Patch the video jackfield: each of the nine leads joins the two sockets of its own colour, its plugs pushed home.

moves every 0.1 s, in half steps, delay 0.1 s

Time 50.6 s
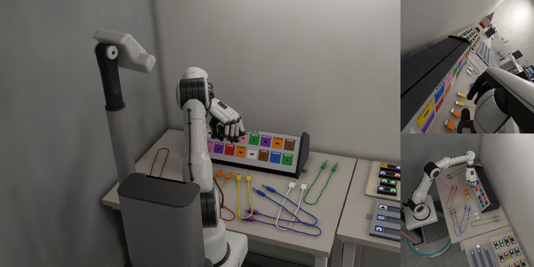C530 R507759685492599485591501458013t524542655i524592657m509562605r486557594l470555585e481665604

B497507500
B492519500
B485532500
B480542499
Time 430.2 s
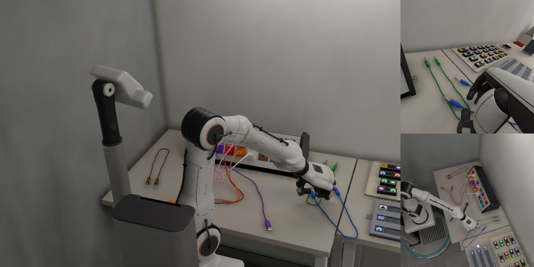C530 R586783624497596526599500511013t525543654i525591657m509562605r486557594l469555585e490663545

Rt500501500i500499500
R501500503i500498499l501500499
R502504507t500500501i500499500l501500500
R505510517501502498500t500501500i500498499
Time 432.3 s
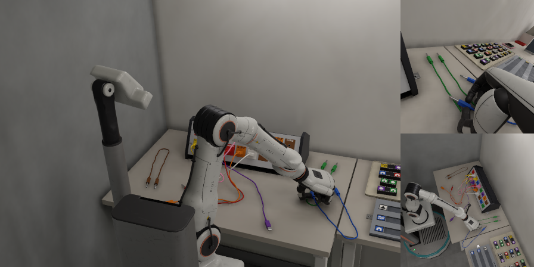C530 R588793630498596527599499510004t525545653i526580657m509562605r486557594l470555584e498666553

Ri501494499
Rt500502501i500498499
Rt500505500i501496498m500500498r500500498l501500499
Rt500506500m500500496r500501497l501501497
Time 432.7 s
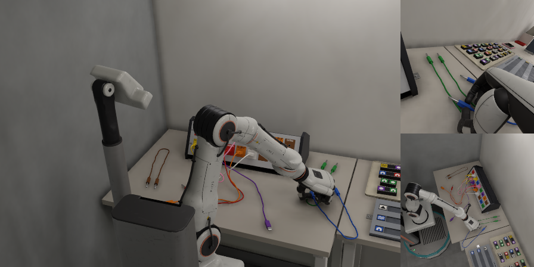C530 R588793630498596527599499510003t525545654i526577657m509562605r486557593l470555584e498666553

Ri501496498m500500496r500500496l501501497
Rm500500496r499501497l500501497
Ri500496498r499501497
Rl500500498
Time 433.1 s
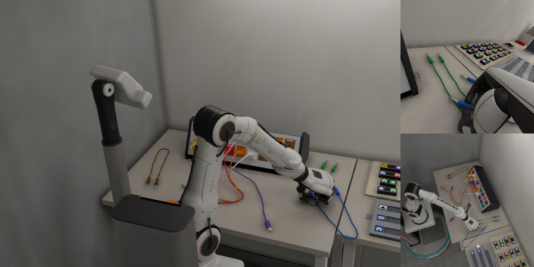C530 R588793630498596527599499510002t525546654i527577657m509562599r486558589l470557580e498666553

hold
hold
R501504498i501496498
R501500498r500500501l501500501
R499490497m500500501
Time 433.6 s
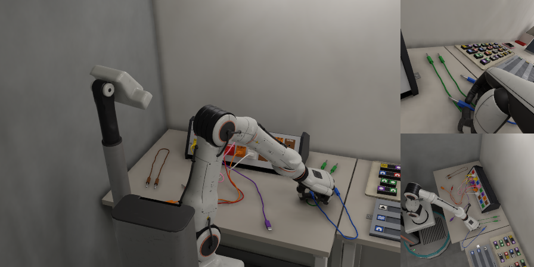C530 R588793630498596527599499510001t524547654i526577657m509562599r486558588l469556579e498666553

R496478494498500499500t500505499
R486466491i500496499r500500501
R481462487t500505498i500495498
R486476491
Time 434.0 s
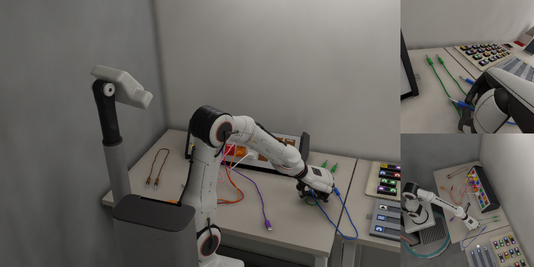C530 R586788629498597526599499510000t524548654i526576657m509562600r486558589l470556580e493664548

Rt500507498i501493497r500500499
hold
Rt501508497i502492496m500500499l500500499
Rt501509497i502490495
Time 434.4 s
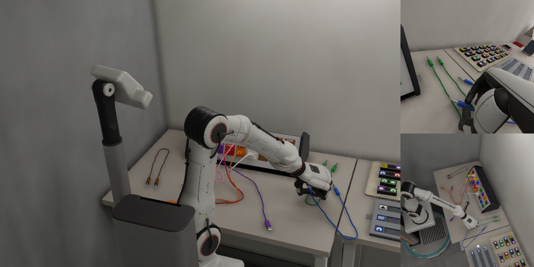C530 R585786628498597526599499510000t524549655i526576658m509562600r486558589l470556580e492664548

Rt501509496r500500499
R496498499t501510496i502489494m500501498r500501498l501501499
R492500497m500501497r500501497l501501497
R485500495t501511495i502488493m500500496r500501496
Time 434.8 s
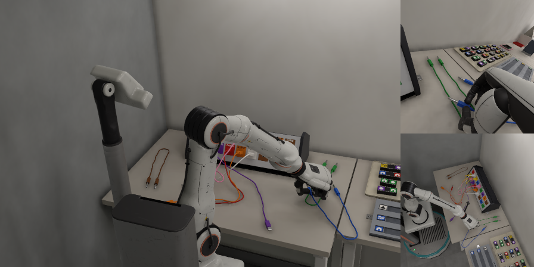C530 R584786628498597526599499510000t525549655i527576658m509562598r486558587l470557579e491664547

R477502492500498500500t501512495m500500496r500501496l500501497
R465504490500496500500t501513494m500501496l500501497
R453504488500494500500i502487492r499501497
R444506485500492500500t502514494i503486492m500501497r499501498l500501498
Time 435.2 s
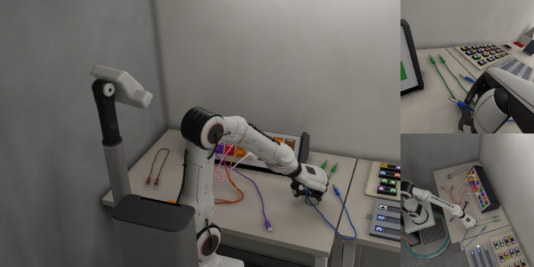C530 R580786626498597526599499512000t524549655i526576658m509563593r486559583l469558575e489663545

R438508483501492503500r499501498
R440510483501492503500t501515493i502485491r500501499
R446512485499494502500t502516492m500500501
R460518488499496502500i497486491r500500501l501499501
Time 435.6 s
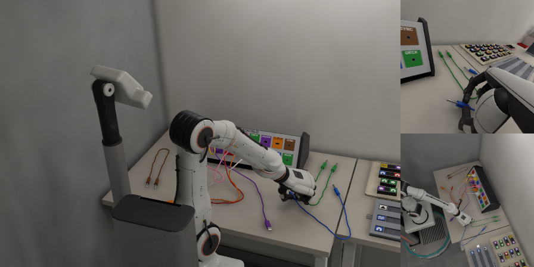C530 R567788623496596526599499517000t524549656i533574658m510564590r485560581l469559573e481662539

R475520493499496502500t504517491i497485490m500499502
R486518497r500500502l501499502
R494514500t503516492i503485490m499500500r500501500l501500500
R498508499t502515493i503487491m500501498r500501498l500501499
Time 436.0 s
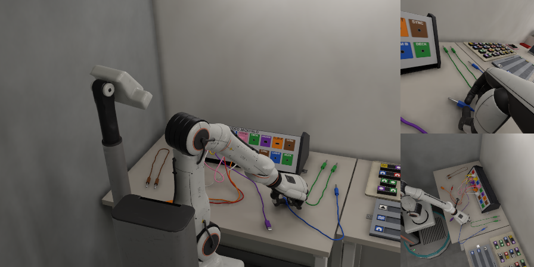C530 R561791621495597526598499520000t525549655i526575658m510563592r486560582l469558575e479662537

Ri502486491l500501498
Rt502516492i500485490m500501498
Rr500501498l500500499
Rm500500499
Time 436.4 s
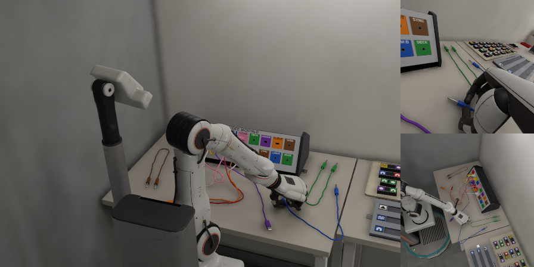C530 R560792621495597526598500520000t525549655i529575658m509564590r486561580l469559573e480662538

Rt503519491i499483489
Rt502511495i497488492
Rt500501500i500499500r500500501
Rt500499500i504500500
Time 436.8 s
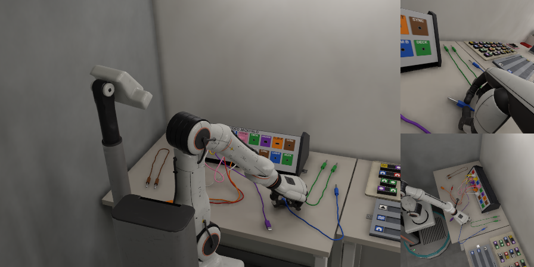C530 R560792621495597526598500520000t524549655i527575658m509564589r486561579l468559572e480662538

Rt500498500i504501500
Rt500498500i501502500
Rt500497500i501503500
Rt500493500i498512499m500499507r500497506l501498505
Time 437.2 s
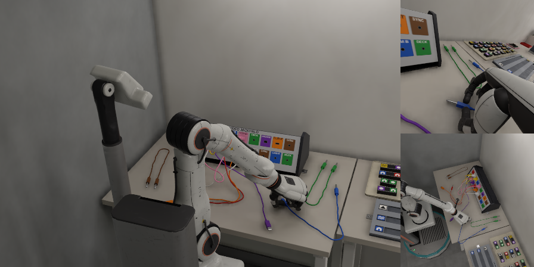C530 R560792621495597526598500520002t524546655i531576658m509564589r486561580l468559572e480662538

Rt500492499i498514499m500499508r499499506l501498504
Rt500496499i496511499m500500508r500498508l501498508
Rt500501500i497504500m499500508r500500505l500500505
Rt500503500i497501500m499499507l500500504
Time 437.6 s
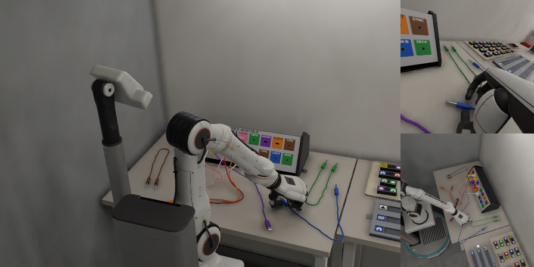C530 R560792621495597526598500520016t524539655i528591657m509563598r486559588l469556580e480662538

Ri497500500m500499506r500500503l501500502
Rl501500502
Rt500501500r500499502l501500502
Rr500499502l500499502
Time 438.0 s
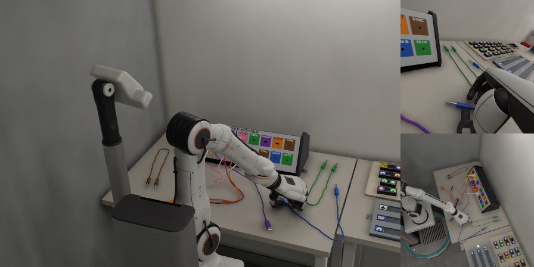C530 R560792621495597526598500520013t524542655i524591657m509562605r486558593l469556584e480662538

hold
Rr500499501l501499501
Rl501500500
R500500500
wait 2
R497502501502490501500
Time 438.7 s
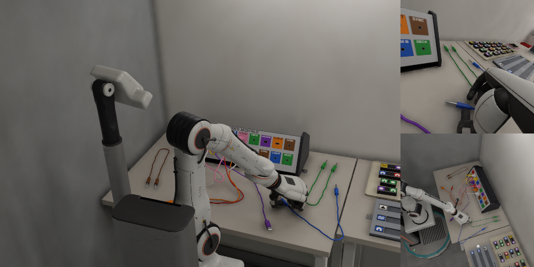C530 R560792621495597526598500520013t524542655i524591657m509562605r486557594l470556585e480662538

R497504501506482500500
R496506501506476502500
R494506500506474502500
R496504499504482501500
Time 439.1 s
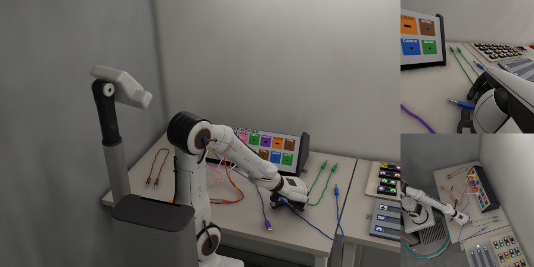C530 R560793622491596527595500531012t524543654i524591656m509562605r486557594l470556585e481662538

R496504499504488501500
Rt499498501
hold
hold
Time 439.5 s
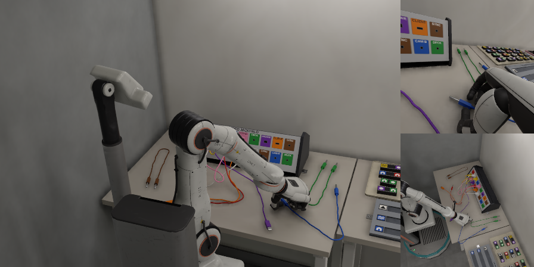C530 R559793622488595529591499541011t525544654i525591656m509562605r486557594l470556585e482662539

Rt499503501i500496501
hold
Ri501496501
Rt500502501i501496501
Rt500502501i501496501
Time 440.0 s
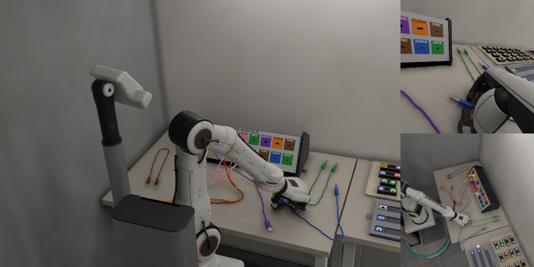C530 R559793622488595529591499541007t525546654i525587656m509562605r486557594l470556585e482662539

Rt500502501i500496501
Rt500503501i500496501
Rt499503501i500496501
Rt499500500i500499500
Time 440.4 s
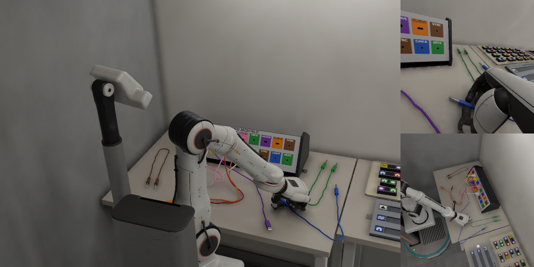C530 R559793622488595529591499541001t525549654i526581657m509562605r486557594l470556585e482662539

Rt499502499i500498498m500500498r500500498l500500498
Rm500500496r500500496l500500497
Rt499503500i500496499m500500495r500500496l500500497
Rt500503500m500500496r500501497l500501497
hold
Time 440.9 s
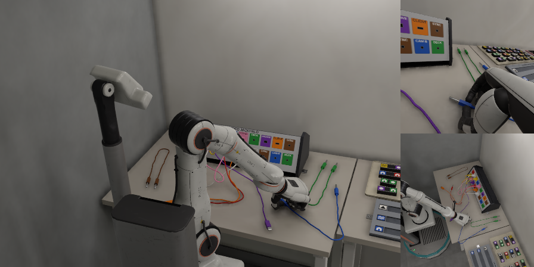C530 R559794622488595529591500541001t525549653i526581656m509562601r486557590l470556582e482662539

hold
R501500498l501500500
R500498500
R498490499m500500501
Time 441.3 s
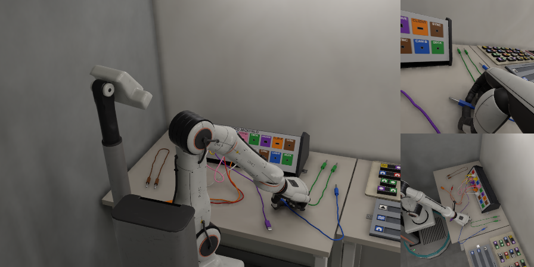C530 R559793622488595529591499541001t525549654i526580656m509562599r486558589l470557580e482662539

R498482499r500500501l500499501
R500478500t500504499i501496499
R500478500t500504499r499500500
R499472502498496499500t500505498i501495498m500500499r499500498l501501498
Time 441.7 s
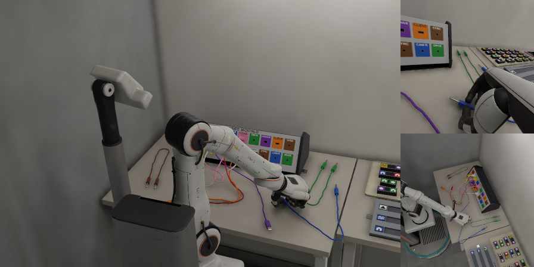C530 R559789622488595529591499541000t525550654i526579657m509562600r486558589l469556581e479662536

R497466508496488494500t500506498i501494497m500500497r500501497
R494462517494476487500r500501497l501501498
R488456528491466478500t500507498i501493497m500500497l500500498
R480452538490460467500t500508497r500500498l500500498
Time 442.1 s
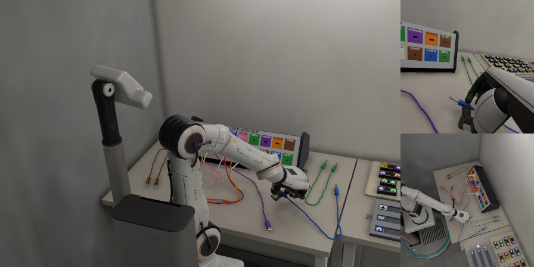C530 R558783624492597524585494552000t525551654i526579657m509562597r486559587l470557579e476662534

R475448548490456456500i501492496
R477460541491466461500t501509496i502491495
R486474527496482475500t501510496i502490495l501500500
R492484516502494488500t501510495
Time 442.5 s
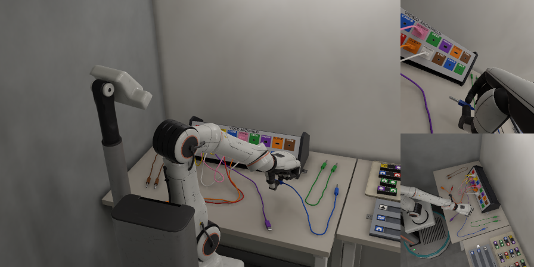C530 R555774632514597517563478574000t525551655i526579657m510562596r486558585l469557577e472662529

Rt501511495i502489494
R495496502502500501500m500501498r499501498l500501499
Rt501512494i502488493m500501497r499501497l500501498
Ri502487493m500501496r500501497l500501497
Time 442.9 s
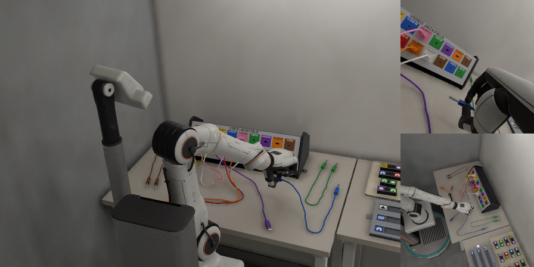C530 R554773634517597519562475575000t525551655i527578657m510563595r486559584l469558576e471663528

Rt501513494m500501496r500501497
hold
Rm500500498r500502498l500501498
hold
hold
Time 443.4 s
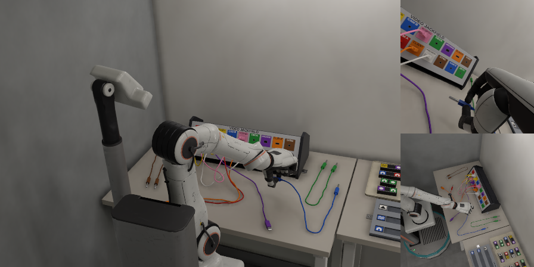C530 R554773634517597519562475575000t525551655i527578657m510564590r486561580l469559573e471663527

R499496502497496497500
R497492508496490492500
R493486514495484485500
R489482519492480480500
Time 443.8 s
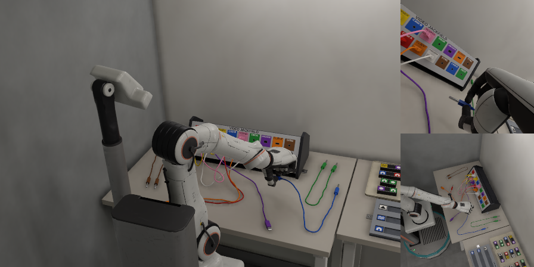C530 R554771635521596517555474579000t525551655i527578657m510563590r486561580l469559572e471663527

R489482519494484481500t501515493i502486492m500501499r499500499
R490486516496492486500t502517491i503483490
R491488514496496488500
R491488514496496488500t502513493i503487492
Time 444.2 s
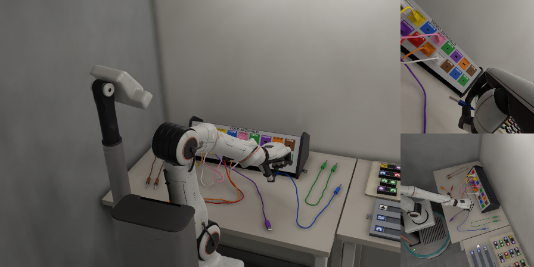C530 R553768639531594517545470584000t525551655i526578657m510564589r485561579l468559572e471663526

R490488516496498486500t501513493
R490484522499508485500
R488484528503522484500
R489486530506540489500t501516492i502485491
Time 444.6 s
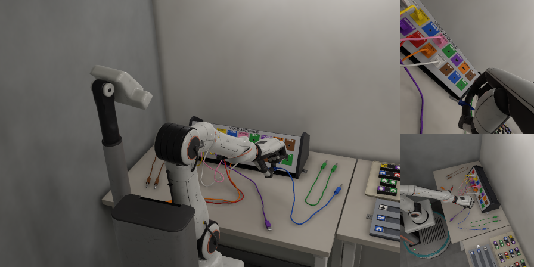C530 R551765643541590514545467583000t525551655i527578657m510564589r485561579l468559572e473663526

R493488527508556501500t502519490i503482489
R495490526507568511500t503521488i504480487
R497494527503574516500t503524487i505478486
R497496527498578518500t503524486i505477485
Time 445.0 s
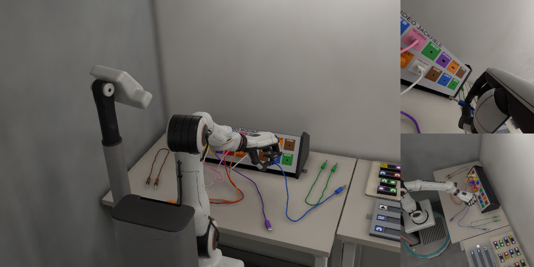C530 R549763648540592497581467548000t525551655i526578657m510564589r485561579l468559572e480662543

R500498525496580522500t503525486m500499501
R502498524495578526500i505476484r500500501l501500501
R505500523494578530500t503526485
R507504522494570528500
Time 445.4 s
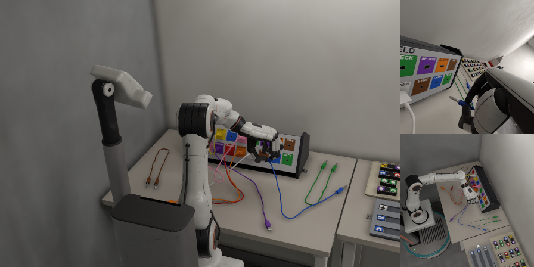C530 R547763652517596479599483500000t525552655i526578657m510563589r485561580l469559573e484666563

R510508520498560525500t503527484i505475482r500500499
R511508517498540516500
R512506513499522510500
R508504507501510504500
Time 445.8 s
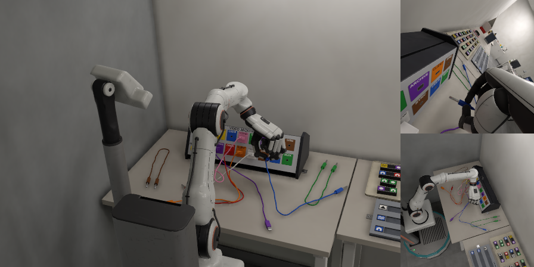C530 R546765656492597475593499463000t525552655i526578657m510563589r486561580l469559573e491676582

hold
Ri505475483m500501499r500501499l500500499
Rt503522487i504478486m500501498r500501498l500501498
Rt502518490i503482489m500501497r500501497l500501498
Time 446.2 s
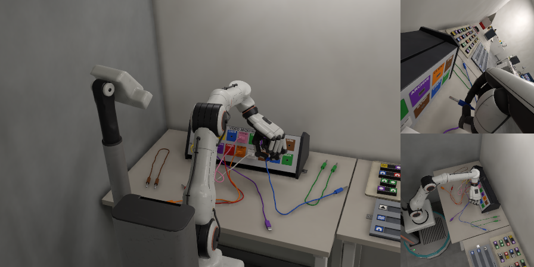C530 R547765657490597476592500461000t525552655i526578657m510564589r486561579l468559572e493678585

Rt501514493i502486492r499501498
Rt501513493i501487492
R503496497m500500501r500500501l501500501
hold
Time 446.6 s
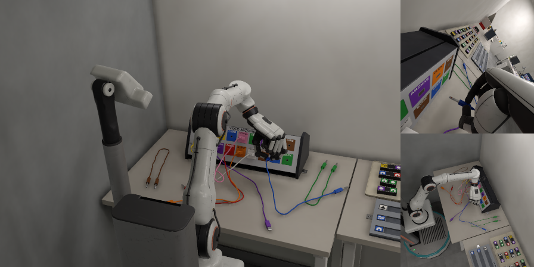C530 R547765657490597476592500461000t525551655i526578657m510565586r485562577l468560570e493678585

hold
hold
R505506510
R511514523m500499501l501499501
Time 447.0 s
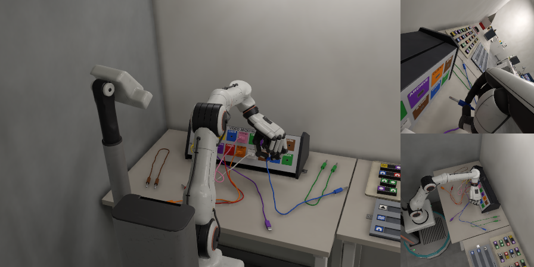C530 R548766658490597476592500461000t525551655i526578657m510565588r486562579l468560571e493678585

R513518528499500502500
R512516525t502515493i503486492
R508508513t503517491i504483490
Rt502513493i503487492
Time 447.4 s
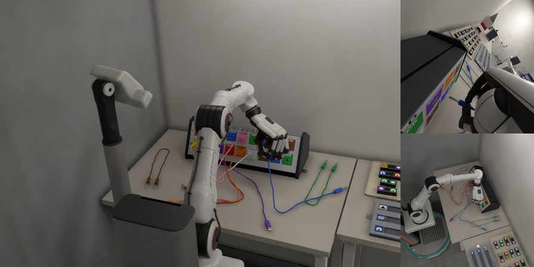C530 R550769663489596475592500461000t525552655i526578657m510564588r486562579l469559572e495683591

hold
hold
hold
hold
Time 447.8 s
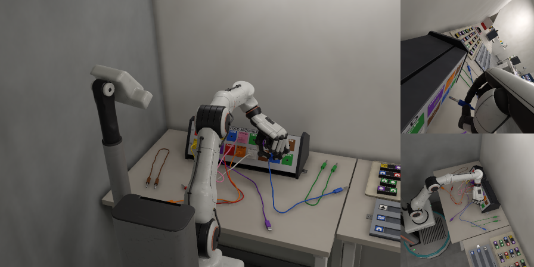C530 R550769663489596476592500461000t525551655i527578657m510564588r486562579l469559572e495683591

R500498500
R498498499
hold
hold
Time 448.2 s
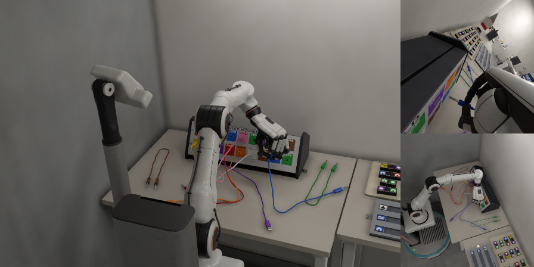C530 R550769663489596476592500461000t525551655i527578657m510564588r486562579l469559572e495683591

hold
hold
hold
R504500501
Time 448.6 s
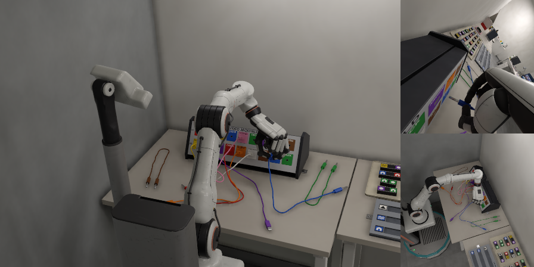C530 R550769663489596476592500461000t525551655i527578657m510564588r486562579l469559572e495683591

R507504505501500503500
R506506506
R506506508
R504504508
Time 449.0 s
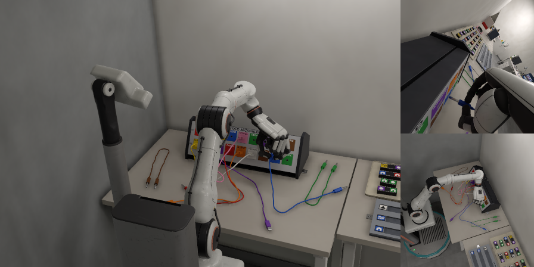C530 R551770665488596476592501461000t525551655i527578657m510564588r486562579l469559572e496684592

R503502503
Rt502516492i502484491
Rt503519490i503482489
Rt502515493i502486492m500501500
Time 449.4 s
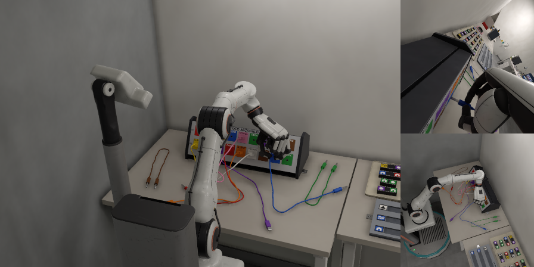C530 R552771666488596476592501461000t525551655i526578657m510564588r486562579l469559572e497685593

Rt502513494i503487493
hold
Rt502513493
hold
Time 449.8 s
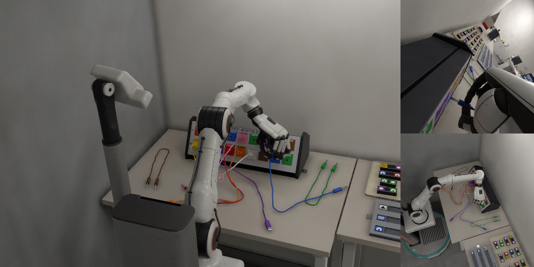C530 R552771666488596476592501461000t526552655i527578658m510565588r486562579l469559572e497685593

Rt502516492i502484490
Rt501513493i501487492
Rt502514493i501485491
Rt502517491i502483489
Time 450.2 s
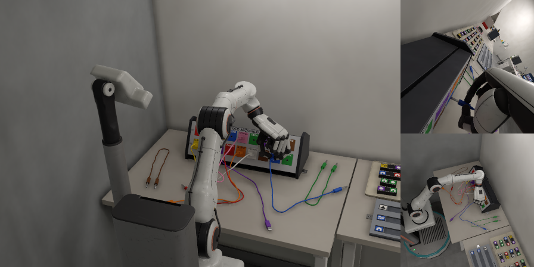C530 R552771666488596476592501461000t525552655i526578657m510565588r486562579l469559572e496685593

Rt503513493i503487492
Rt502513493
hold
hold
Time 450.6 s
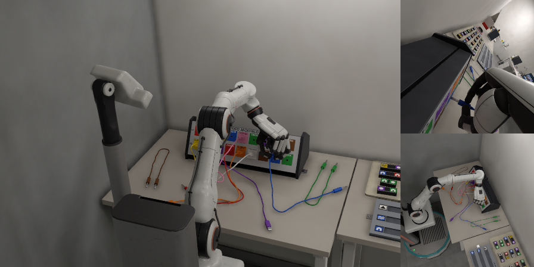C530 R552771666488596476592501461000t526552655i527578657m510565588r486562579l469559572e496685593

hold
R501500503
R502500505
R504502506
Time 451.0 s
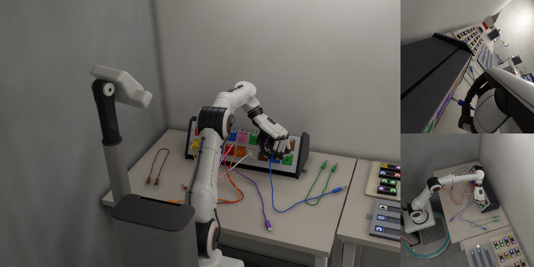C530 R552771667488596476592501461000t526552655i527578657m510565588r486562579l469559572e497686594

R504504508t502515493i502486492
R504504508t502517491i502483490
R504504508t503520489i503481487
Rt503522488i501477484
